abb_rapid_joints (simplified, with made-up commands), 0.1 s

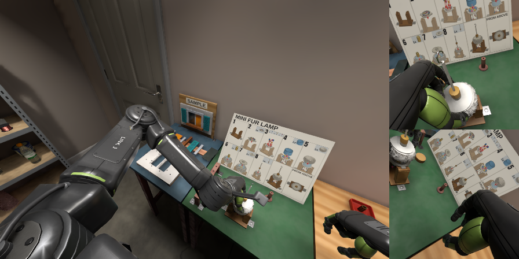R joints 56 82 -64 135 -113 54 -155, 373 -247 174, -1 0 -100, 85 53 -1, 15, tips 15 26 124, 15 68 125, 7 44 74, -10 40 66, -22 39 59. L joints 89 27 -114 129 -153 71 -48, 393 -8 125, 4 -39 -92, -100 -8 -1, 32, tips 15 -13 124, 15 -77 125, 6 -44 64, -10 -42 57, -21 -41 52. Torso joints 451. Base. Camera 99 38 634, 71 37 -61, 46 -89 0
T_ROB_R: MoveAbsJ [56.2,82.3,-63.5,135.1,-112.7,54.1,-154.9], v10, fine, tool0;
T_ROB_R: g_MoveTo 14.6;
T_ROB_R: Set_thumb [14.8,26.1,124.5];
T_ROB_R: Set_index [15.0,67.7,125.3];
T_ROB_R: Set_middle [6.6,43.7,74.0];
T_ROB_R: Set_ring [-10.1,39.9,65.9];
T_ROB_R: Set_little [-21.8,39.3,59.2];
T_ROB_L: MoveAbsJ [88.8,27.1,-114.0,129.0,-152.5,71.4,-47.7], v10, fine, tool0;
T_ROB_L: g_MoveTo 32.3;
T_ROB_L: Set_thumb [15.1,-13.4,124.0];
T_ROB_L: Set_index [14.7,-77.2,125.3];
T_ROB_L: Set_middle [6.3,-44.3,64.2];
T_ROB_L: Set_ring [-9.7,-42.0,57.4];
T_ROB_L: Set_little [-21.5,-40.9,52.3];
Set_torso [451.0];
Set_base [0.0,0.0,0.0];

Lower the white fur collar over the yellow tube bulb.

T_ROB_R: g_MoveTo 14.2;
T_ROB_R: Set_thumb [14.8,26.2,124.4];
T_ROB_R: Set_index [15.0,68.0,125.2];
T_ROB_R: Set_middle [6.5,43.1,73.7];
T_ROB_R: Set_ring [-10.2,40.6,65.1];
T_ROB_R: Set_little [-21.6,39.3,59.2];
T_ROB_L: MoveAbsJ [88.6,27.3,-114.2,128.9,-152.9,71.3,-47.7], v10, fine, tool0;
T_ROB_L: g_MoveTo 16.8;
T_ROB_L: Set_thumb [15.3,-20.6,123.3];
T_ROB_L: Set_index [15.5,-69.9,124.5];
T_ROB_L: Set_middle [6.3,-44.3,64.6];
T_ROB_L: Set_ring [-10.6,-41.8,57.7];
T_ROB_L: Set_little [-21.1,-40.5,52.6];
